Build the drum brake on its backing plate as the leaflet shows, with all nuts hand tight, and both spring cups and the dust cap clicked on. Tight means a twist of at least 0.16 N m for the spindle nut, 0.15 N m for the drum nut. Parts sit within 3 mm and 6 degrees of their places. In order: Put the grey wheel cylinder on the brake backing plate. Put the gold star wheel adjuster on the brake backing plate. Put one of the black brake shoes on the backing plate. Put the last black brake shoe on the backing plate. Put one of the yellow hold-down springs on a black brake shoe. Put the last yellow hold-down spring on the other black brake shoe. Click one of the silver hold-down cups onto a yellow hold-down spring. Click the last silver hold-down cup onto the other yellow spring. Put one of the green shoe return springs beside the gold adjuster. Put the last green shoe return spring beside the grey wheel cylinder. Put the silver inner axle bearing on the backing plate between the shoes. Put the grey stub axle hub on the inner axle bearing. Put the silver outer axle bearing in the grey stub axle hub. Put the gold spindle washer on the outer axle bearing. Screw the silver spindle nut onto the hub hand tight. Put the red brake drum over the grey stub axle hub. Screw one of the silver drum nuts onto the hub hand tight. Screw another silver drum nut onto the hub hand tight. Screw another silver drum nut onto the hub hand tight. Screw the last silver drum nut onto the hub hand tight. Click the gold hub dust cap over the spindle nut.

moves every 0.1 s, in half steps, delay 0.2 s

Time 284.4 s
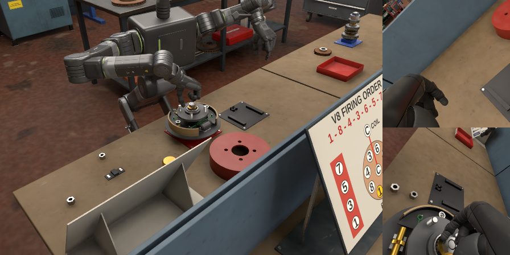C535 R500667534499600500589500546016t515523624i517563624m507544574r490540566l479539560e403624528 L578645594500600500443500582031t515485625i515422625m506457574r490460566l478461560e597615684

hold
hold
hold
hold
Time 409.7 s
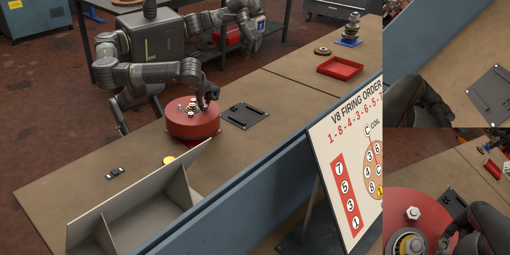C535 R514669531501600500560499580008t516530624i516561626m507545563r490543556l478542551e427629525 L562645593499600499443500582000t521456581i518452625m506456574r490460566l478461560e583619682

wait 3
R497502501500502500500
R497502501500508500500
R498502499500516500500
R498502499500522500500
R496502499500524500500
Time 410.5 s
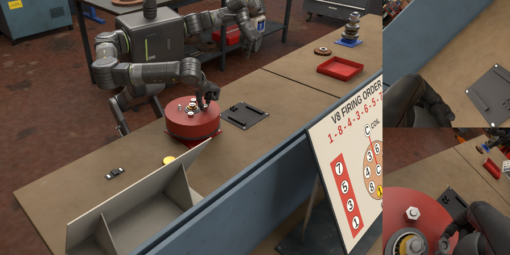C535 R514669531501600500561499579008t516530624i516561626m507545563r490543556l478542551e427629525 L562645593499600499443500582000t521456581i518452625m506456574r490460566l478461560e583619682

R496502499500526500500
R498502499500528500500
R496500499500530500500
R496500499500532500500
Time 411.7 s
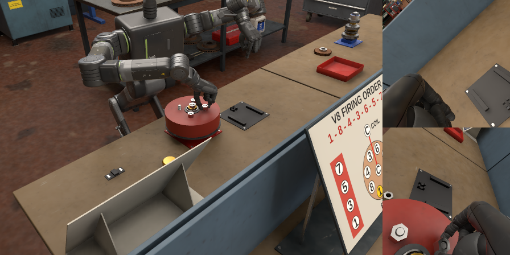C535 R514669531501600500591499541008t516530624i516561626m507545563r490543556l478542551e416625524 L562645593499600499443500582000t521456581i518452625m506456574r490460566l478461560e583619682

R497498501t501509498i501491497
Rt500504499i500496499
Rt500499500i500501500
Rt500499500i500501500
Rt500498500i500502500
Rt500498500i500502500
Rt501496500i500504500
Rt500498500i499505500m500500502r500499502l500499501
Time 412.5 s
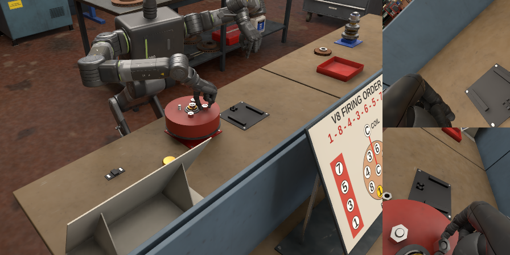C535 R515669531502600500592498539012t515528625i516563626m507545563r490543556l478542551e415625524 L562645593499600499443500582000t521456581i518452625m506456574r490460566l478461560e583619682

Rt499500500i500503500m500499506r500499504l500498504
Rt499501500i499501500m500498507l501497504
Rm499499507r500499506l501499505
R497496501499500502500m499499504
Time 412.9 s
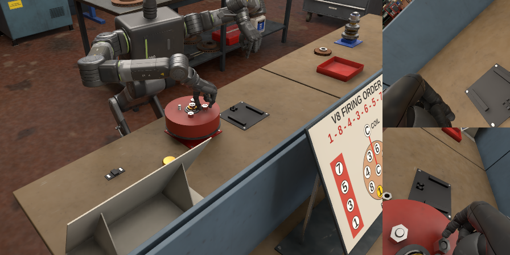C535 R514669531502600500592498539016t515526625i516568626m507544567r490542559l478540553e415625524 L562645593500600499443500582000t521456581i518452625m506456574r490460566l478461560e583619682

R496496500499498504500m500500502r500499505l500500503
R501496503m500500502r500500502
R508498507i500499499r500500502l500500502
R507498520m500501502
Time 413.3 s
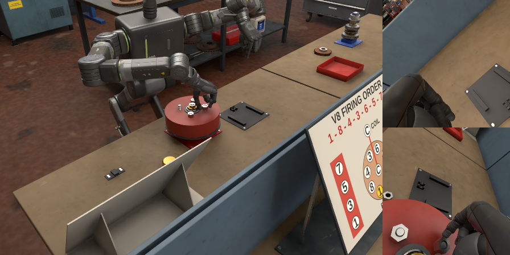C535 R514669531500600500592500540015t515526625i515568626m506543572r490540565l478539558e416625524 L562645593500600499443500582000t521456581i518452625m506456574r490460566l478461560e583619682

R505498530l501500501
R513498533
R525498525t502505499
R532498506500500500500t501507499
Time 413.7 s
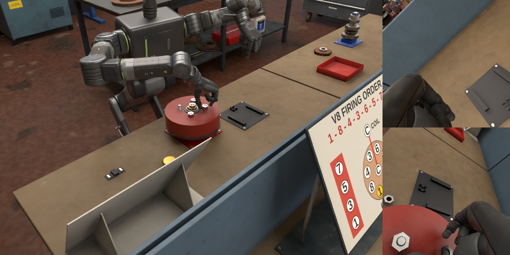C535 R516669535500600499592500540019t514522625i515567625m507544574r490541566l479539560e417624524 L562645593500600499443500582000t521456581i518452625m506456574r490460566l478461560e583619682

R534498485t499508498
R522498468t497507498
R507498455t493504499
R484500459t493499500e490500498
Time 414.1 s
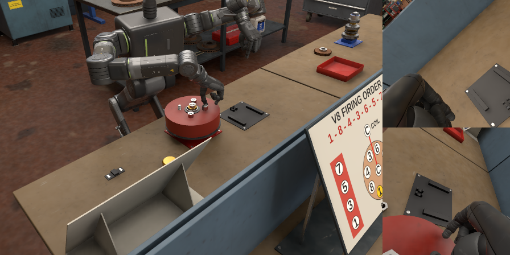C535 R522669536499600500592501540012t521529624i515567625m507544574r490541566l479539560e423625525 L562645593500600499443501582000t521456581i518452625m506456574r490460566l478461560e583619682

R467502474t494495501
R461498500t497495501
R466496521t499495501
R478496534t501496501
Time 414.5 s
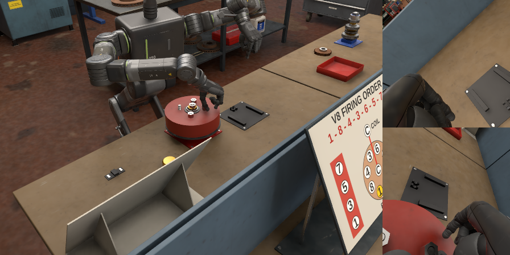C535 R519669529500600500592500540010t512530623i515567625m507544574r490541566l479539560e422625524 L562645593500600499443500582000t521456581i518452625m506456574r490460566l478461560e583619681

R493500538t504498501
R510500534t506501501
R525500525t506504500
R535498505t504507499
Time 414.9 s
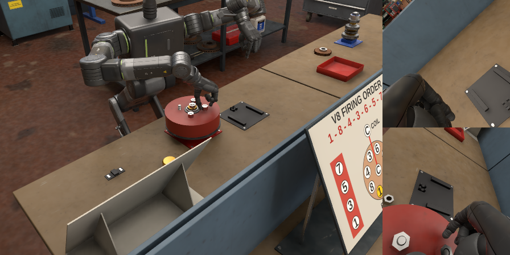C535 R516669535500600499592500540020t511521625i515567625m507544574r490541566l479539560e417625524 L562645593500600499443501582000t521456581i518452625m506456574r490460566l478461560e583619682

R536498486t501509499
R523498468t498509499
R507498455t493506499e510500502
R487500458t491501500
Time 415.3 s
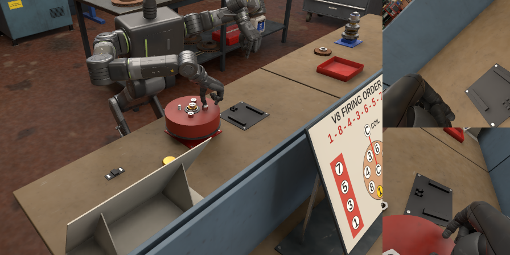C535 R522669536499600500592501540014t523527625i515567625m507544574r490541566l479539560e423625525 L562645593500600499443501582000t521456581i518452625m506456574r490460566l478461560e583619682

R468502472t492495501
R460502497t495493501
R463498517t498493501
R478496534t500495501
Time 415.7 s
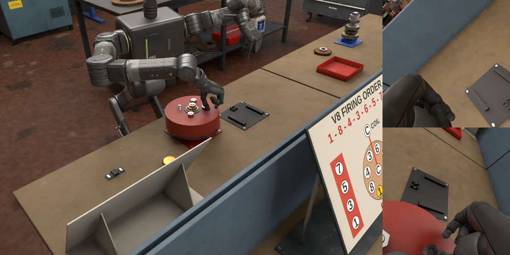C535 R519670529500600500592501540009t513531624i515567625m507544574r490541566l479539560e422625524 L563645593499600499443500582000t521456581i518452625m506456574r490460566l478461560e583619682

R493498540t504496501
R512500535t506499500
R527500524t507503500
R535500505t505506499
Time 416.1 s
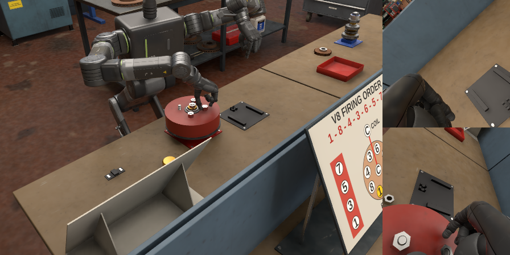C535 R515669535500600499592500540020t510521625i515567625m507544574r490541566l479539560e417625524 L562645593500600499443501582000t521456581i518452625m506456574r490460566l478461560e583619682

R535498488t502509499
R523498468t498509498e525500503
R509498456t494508499
R487500456t491501500
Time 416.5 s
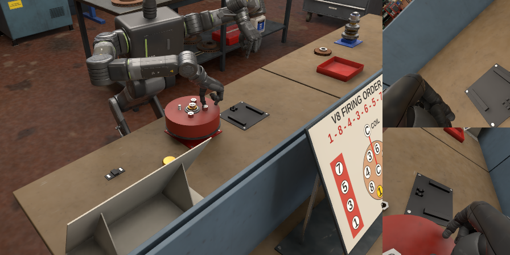C535 R522669536499600500592501540015t524525624i515567625m507544574r490541566l479539560e423625525 L562645593500600499443501582000t521456581i518452625m506456574r490460566l478461560e583619682

R470502468t491495501
R460502493t493492502
R461502517t497490502
R470498520t500493501
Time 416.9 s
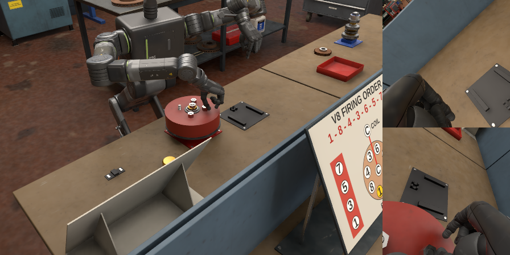C535 R520670529500600500592500540007t513533623i515567625m507544574r490541566l479539560e422625524 L563645593499600499443500582000t521456581i518452625m506456574r490460566l478461560e583619681

R480498507t503496501
R488498497
Rt503501500
Rt504501500
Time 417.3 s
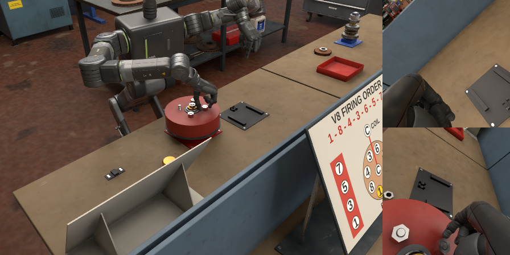C535 R514670531500600499592500540016t511525624i515567625m507544574r490541566l479539560e416626524 L562645593500600499443501582000t521456581i518452625m506456574r490460566l478461560e583619682

Rt504501500
Rt504501500
R497496503t505500500
R497494503
R500494504
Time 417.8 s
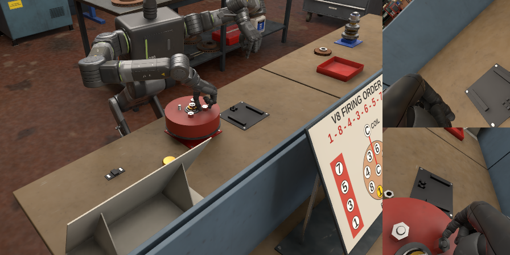C535 R514670531500600499592500540014t513526624i515567625m507544574r490541566l479539560e416626524 L562645593499600499443500582000t521456581i518452625m506456574r490460566l478461560e583619682

R507494505t501500500
R509496510t498500500
R506498524e504494501
R509498532501500498500t498501500e506490502
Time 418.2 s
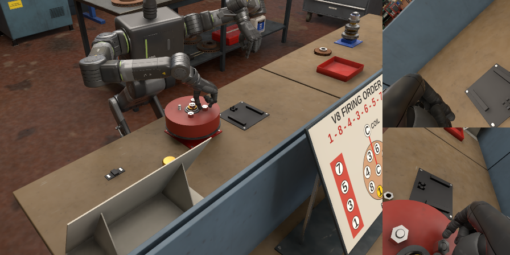C535 R515669532500600500592500540015t517526624i515567625m507544574r490541566l479539560e417626524 L562645593500600499443501582000t521456581i518452625m506456574r490460566l478461560e583619682

R519498529
R528498516t500505499
R535498494t500507499
R529498475t498508499
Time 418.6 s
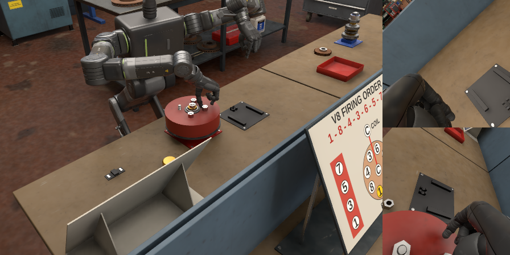C535 R517669537500600500592500540019t516521625i515567625m507544574r490541566l479539560e418624524 L562645593500600499443501582000t521456581i518452625m506456574r490460566l478461560e583619682

R516498459
R494500457t492501499
R475500466t494497500
R470496479t497496500
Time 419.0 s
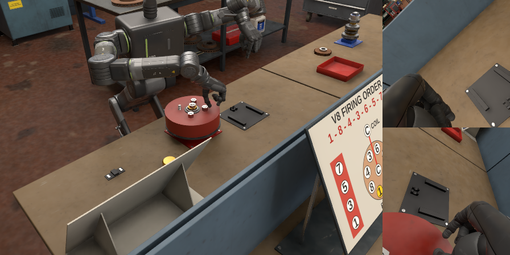C535 R523669533500600500592500540008t517533623i515567625m507544574r490541566l479539560e424625525 L563645593499600499443500582000t521456581i518452625m506456574r490460566l478461560e583619682

R479486487t499495501
R487480495t501496501
R485476505t503498501e489482500
R480482513
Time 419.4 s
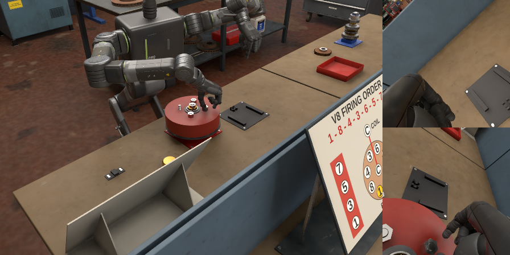C535 R518668528500600500592500540013t512528624i515567625m507544574r490541566l479539560e421626524 L562645593500600499443501582000t521456581i518452625m506456574r490460566l478461560e583619682

R475490518
R479500515
R486500509
hold
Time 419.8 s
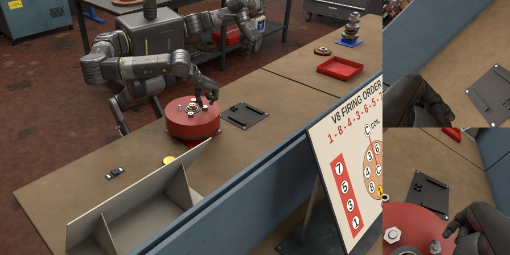C535 R515665531500600500592500540014t515526624i515567625m507544574r490541566l479539560e417624524 L562645593499600499443500582000t521456581i518452625m506456574r490460566l478461560e583619682

hold
hold
R500504500500490500500
R498510499500480500500
R497518501500480500500
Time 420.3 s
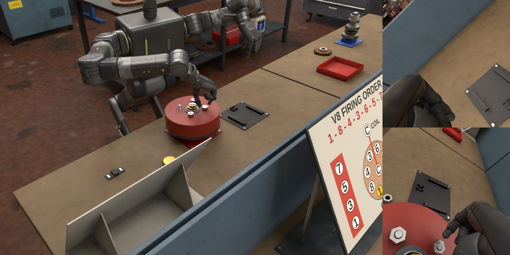C535 R514666531500600500592500540014t515526624i515567625m507544574r490541566l479539560e416624524 L562645593499600499443500582000t521456581i518452625m506456574r490460566l478461560e583619682

R497520501500488500500
R497514501500494500500
R497506501
hold
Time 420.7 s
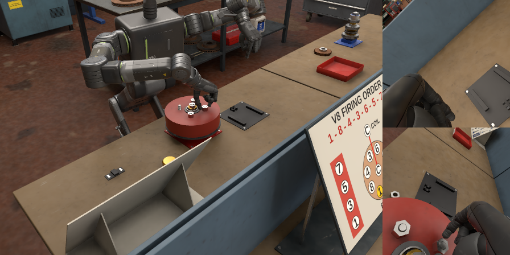C535 R514669531500600500587500550014t515526624i515567625m507544574r490541566l479539560e418627524 L562645593499600499443500582000t521456581i518452625m506456574r490460566l478461560e583619682

hold
Rt500505500i500496500
hold
Rt500505500i500496500
Rt501500500i500496500
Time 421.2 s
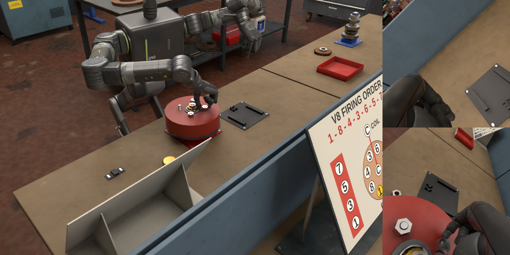C535 R514670531500600500586500551011t515529624i515565625m507544574r490541566l479539560e418628524 L562645593500600499443500582000t521456581i518452625m506456574r490460566l478461560e583619682

Rt500501500i500499500
Rt501514496i502487496m500500498r500500499l500500499
Rt503528489i505475489m500500497r500500497l500500497
Rt505536483i507467483m500500497
Rm500500497r500500497l501501497
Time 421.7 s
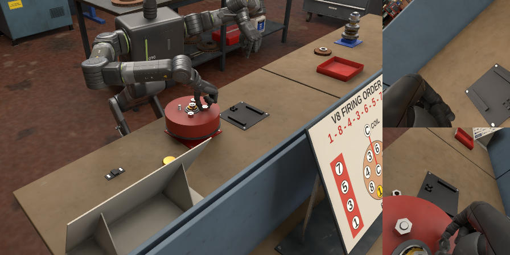C535 R514670531500600500586500551007t515531624i516562625m507544573r490541565l479539559e418628524 L562645593499600499443500582000t521456581i518452625m506456574r490460566l478461560e583619682

Rm500500497r500500497
R500496500500508500500t510534484i504469484m500500497l501501498
R501496498500520500500t511534484i506469485m500500497r500500497l500500498
R498496499500530500500
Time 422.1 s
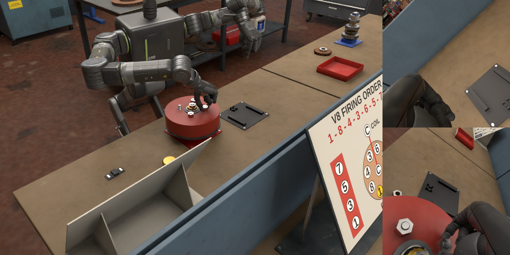C535 R514670532500600500586500551005t511532624i516561624m507544569r490541561l479540555e418628524 L562645593500600499443501582000t521456581i518452625m506456574r490460566l478461560e583619682

R497496501500534500500i506470485m500500497r500501497l500500498e482478501
R499496504500534500500
R499496504501534498500t505534484m500500497r500501498l500501498
R499496504499534497500
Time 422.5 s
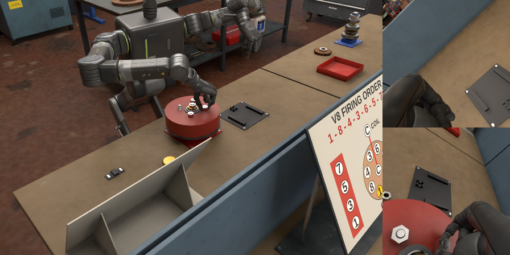C535 R514670531499600500594500535005t516533624i515562625m507544566r490541559l479540553e415625524 L562645593499600499443500582000t521456581i518452625m506456574r490460566l478461560e583619682

R499498504498534499500i506469484m500501498r500501498
R499496504500534500500
R499496502500534500500e498470506
R499496504500534500500
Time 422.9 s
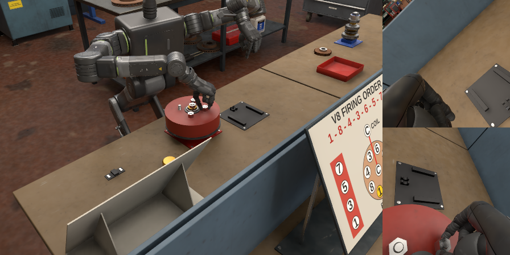C535 R514670532500600500599500513005t514533624i515562625m507544563r490542557l478541552e413621524 L562645593500600499443500582000t521456581i518452625m506456574r490460566l478461560e583619682

R499496504500534500500
R499498502500544500500
R499498502500564500500t512533484r499501500l500501499e517484505
R499496502500582500500
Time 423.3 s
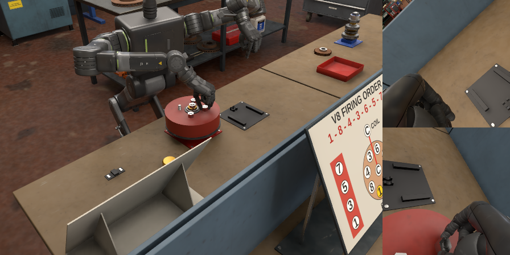C535 R514670532500600500599500486005t511533623i517562625m507545563r490542556l478541551e412616525 L562645593500600499443500582000t521456581i518452625m506456574r490460566l478461560e583619682

R499496504500594500500
R499496504498592499500
R499496504497572501500
R499496504499548502500
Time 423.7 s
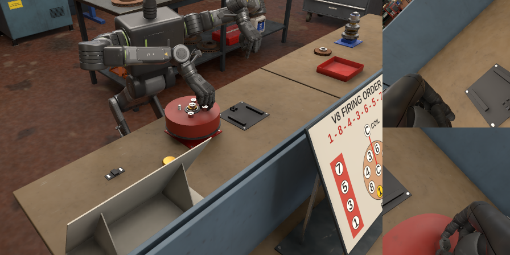C535 R514670532500600501576500435006t514533624i516562625m507545563r490543556l478542550e417612526 L562645593500600499443500582000t521456581i518452625m506456574r490460566l478461560e583619682

R499496504500536500500
R499496504500534500500
R499496504500534500500
R500496504500534500500
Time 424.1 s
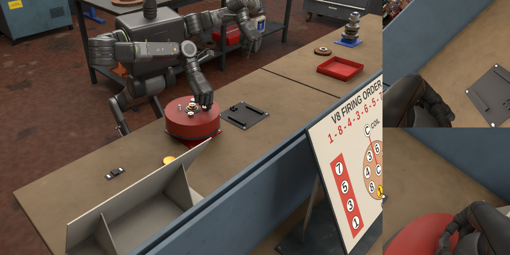C535 R514670532501600500550500414006t516533624i516562625m507545563r490543556l478542550e426609528 L562645593500600499443500582000t521456581i518452625m506456574r490460566l478461560e583619682

R500496504500536500500
R500496506501540503500
R498496506501540503500e539490516
R499496504502540501500e539478522
